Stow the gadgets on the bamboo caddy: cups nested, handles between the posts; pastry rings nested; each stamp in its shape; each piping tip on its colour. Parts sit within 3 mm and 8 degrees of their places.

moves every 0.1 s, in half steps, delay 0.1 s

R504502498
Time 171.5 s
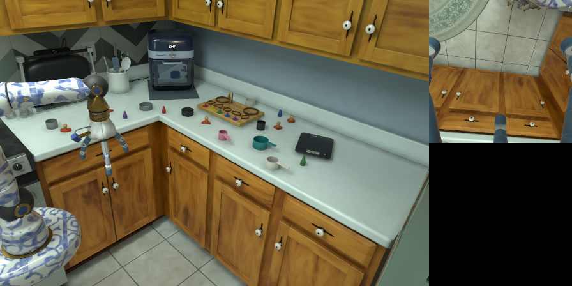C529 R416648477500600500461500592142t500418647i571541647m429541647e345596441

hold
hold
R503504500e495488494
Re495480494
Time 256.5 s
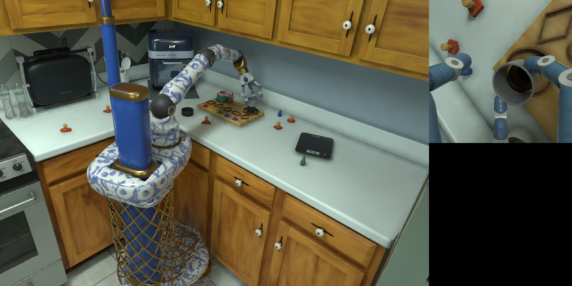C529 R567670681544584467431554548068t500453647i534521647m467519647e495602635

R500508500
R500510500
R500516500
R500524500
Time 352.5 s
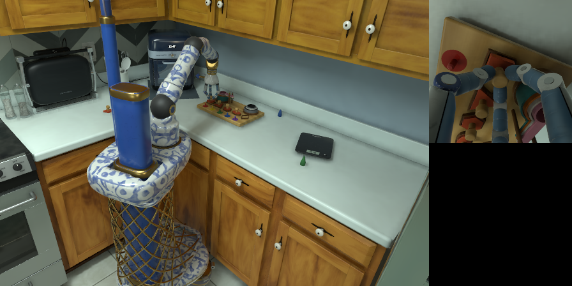C529 R504682712500600509578494562016t500484646i513507647m485508646e481590634

R498508499
R498508499
hold
R499506502
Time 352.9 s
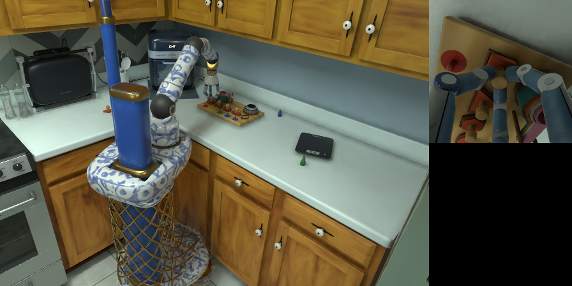C529 R504683712500600509578494562015t500485646i512508646m485508647e481590634

hold
hold
R499498502
R499488502
R499482502
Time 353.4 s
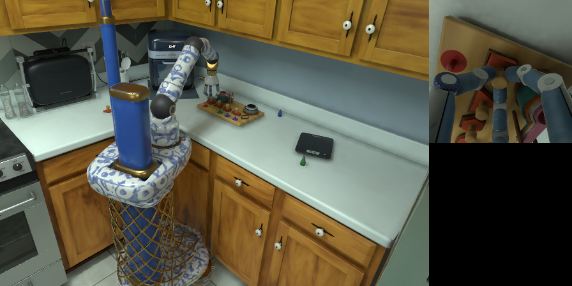C529 R504683712500600509578494562015t500485646i512508646m485508647e481590634

R500480500
R500486500
hold
hold
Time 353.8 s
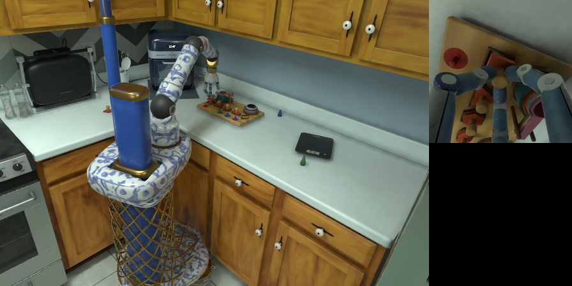C529 R504680712500600509578494562015t500485646i512508646m485508646e481589633

hold
hold
hold
R500500497
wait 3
R501506498498498499500
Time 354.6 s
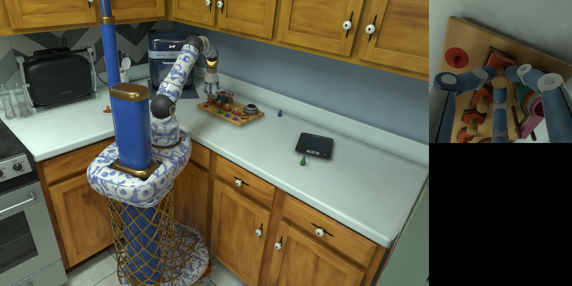C529 R504680712500600509578494562015t500485646i512508646m485508646e481589633

R500512497496498495500
R498512499
R497508500
R500506500
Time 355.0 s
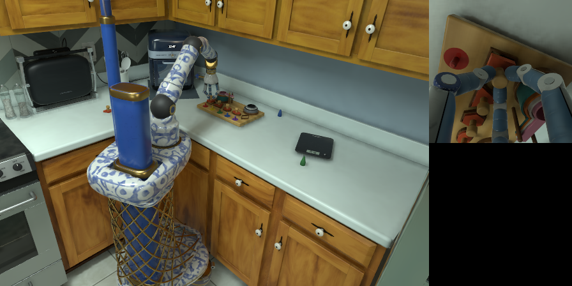C529 R504682712502600507578493563015t500485646i512508646m485508646e480589634

R500506500
R500508500
R501508498500498500500
R501510498
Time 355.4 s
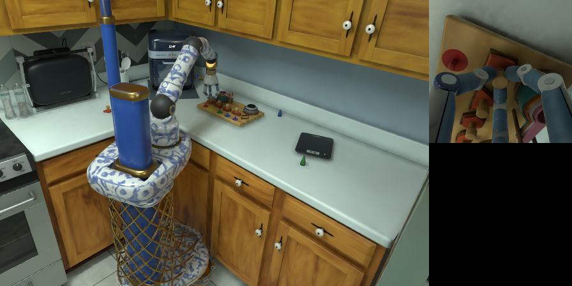C529 R504683712502600508578493563015t500485646i513508646m485509646e480590634

R500510500500500500500t499507497m513492493
R498508499
hold
hold
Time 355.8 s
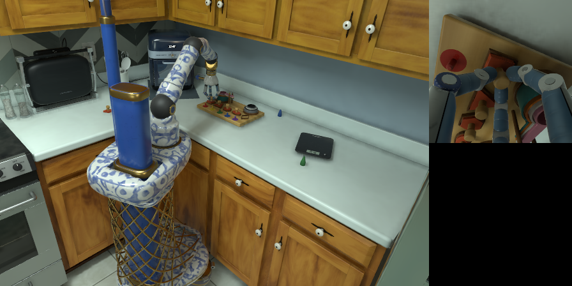C529 R504683712503600508577493563015t500487645i513509647m485510647e480590634

Rt499505498i492493495
hold
R500502497
R501500498
R501500498
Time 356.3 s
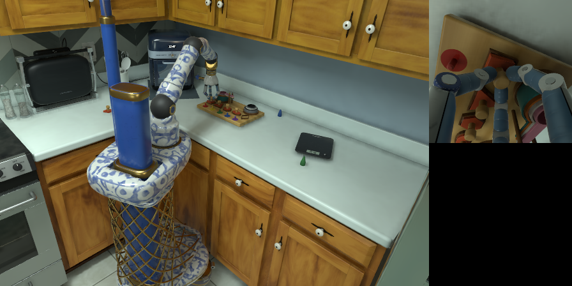C529 R504683712502600508577493563015t500486645i513509646m485510647e480590634

R503500500
hold
hold
R500500500
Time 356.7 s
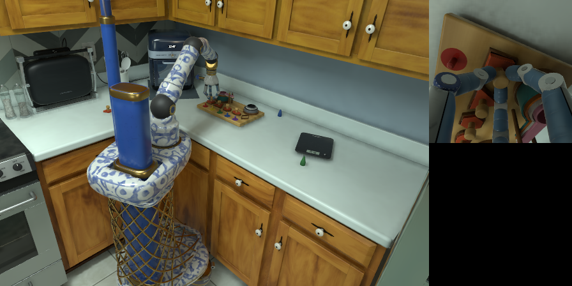C529 R505683712502600508577493563015t500485646i513508646m485509646e481590634

Rt499506498i491495496
hold
R502500501
R503500502
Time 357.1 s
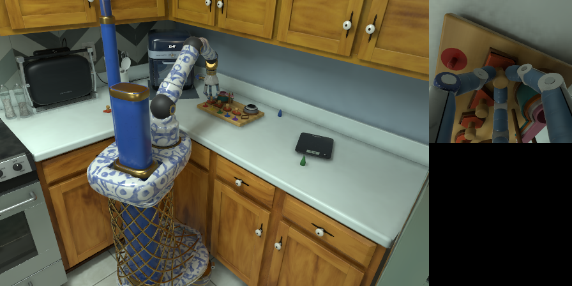C529 R505683712502600508577493563016t500485646i513508646m485509646e480590634

R502502504
R500504503t499508497i491496496m514492492
R500506500
R500506500
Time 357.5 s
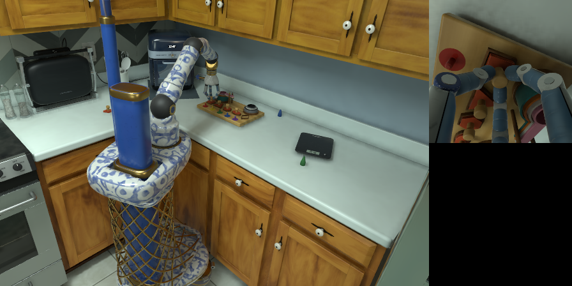C529 R505683712502600508577493563015t500484647i513508646m485508646e481591635

hold
R500502500
Rt499508497m513493493
hold
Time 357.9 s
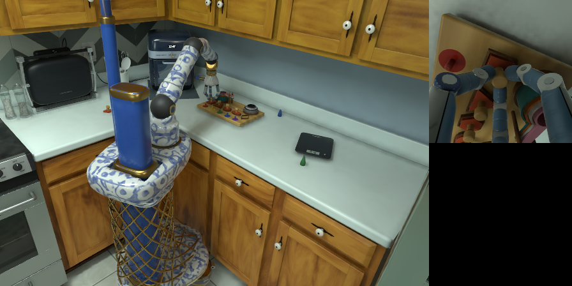C529 R505684712502600508577493563015t500484647i513508646m485508646e481591635

Rt500497499i503501500m498501500
hold
Rt500497499m498501499
Rt500496499i502502499m498502499
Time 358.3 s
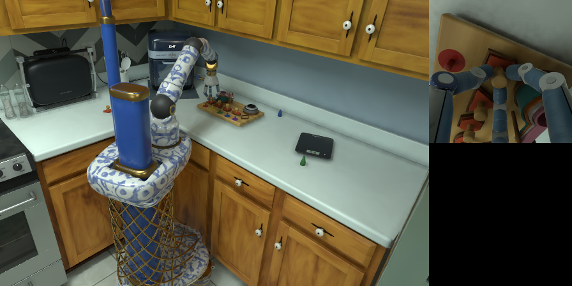C529 R505684712502600508577493563020t500482646i515508646m483509646e481591635

Rt500496500i502502500m498502500
Rt500494500m497502500
Rt500494501i503502500m496502501
Rt500496501i503502500m496502501
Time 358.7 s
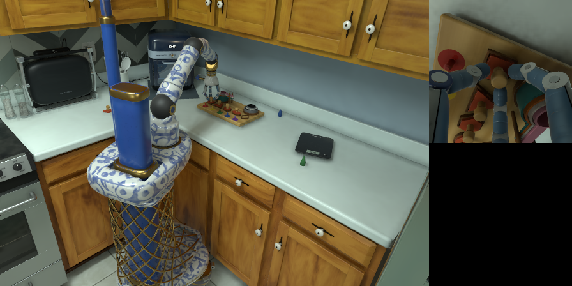C529 R505684712502600508577493563027t500476646i517510646m481511646e481591635

Ri503502500m497502501
Ri504502500
Ri504502501
Rm499501500
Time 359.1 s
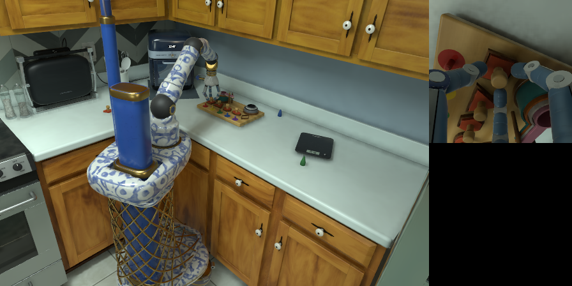C529 R505684712502600508577493563035t500473647i521512646m478513647e481591635

hold
R500496500t500501500i499499500m501499500
R498486499i499499500m501500500
R497476498t500501500
R484470495
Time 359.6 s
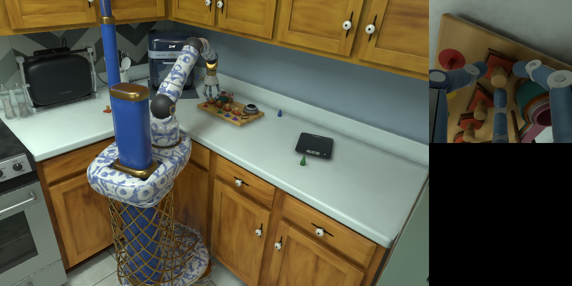C529 R505683712502600508577493563035t500474647i522513647m478513647e480590634

R466468492500502500500
R436476485499504502500
R410488481499504502500
R397498479497506500500
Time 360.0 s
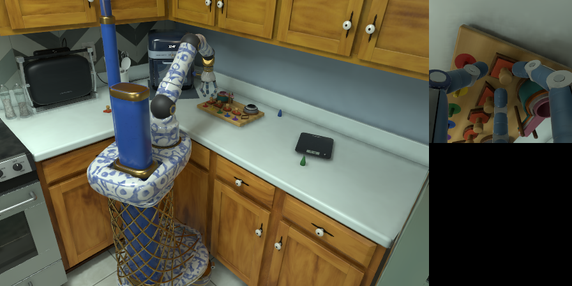C529 R498677710502600508578493562034t500474647i522512647m478513647e476585632

R393502476497506500500
R393504476499506502500
R395504475499506502500
R393504476496506502500
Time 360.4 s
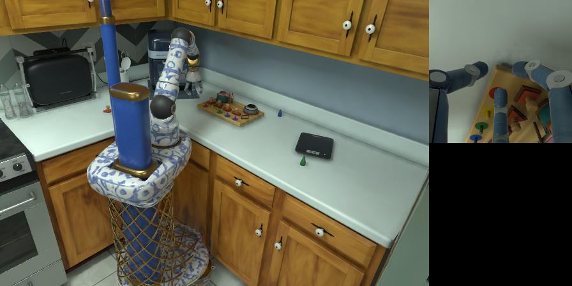C529 R476678706502600507581494559034t500474647i522512647m478513647e466579628

R393504476
R393504476499504502500
R392502475499506502500
R392502475499506502500
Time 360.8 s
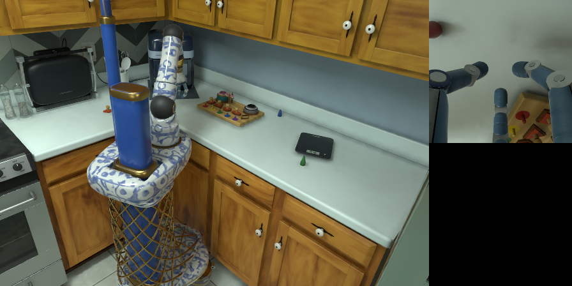C529 R453678701502600505583495556034t500474647i522512647m478513647e456575626

R393504476497506500500
R393504476497506500500e464502501
R392504478498506503500
R393504476498504503500
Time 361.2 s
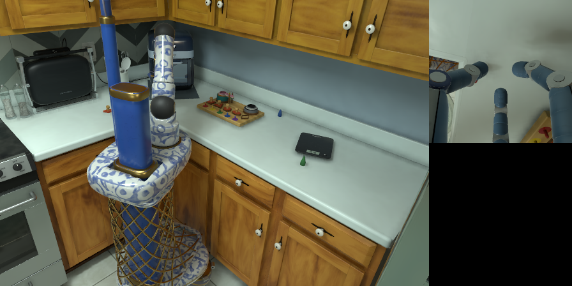C529 R430679696502600504585496552034t500474647i522512647m478513647e448575625

R392504475499504502500
R392502475499506502500
R392502478499506502500
R392504478499506502500
